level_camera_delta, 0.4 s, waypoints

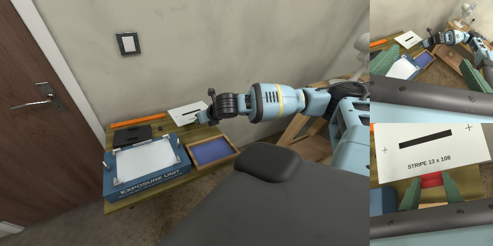R 76 419 489, -28 77 57, 90 0 44, 39. L -236 46 117, 64 29 71, 77 -21 -60, 110. Base. Head -40 42. Camera 532, 0 67 75, 100 0 0

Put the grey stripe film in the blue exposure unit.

R444444446500500500461 L500500500500500500500
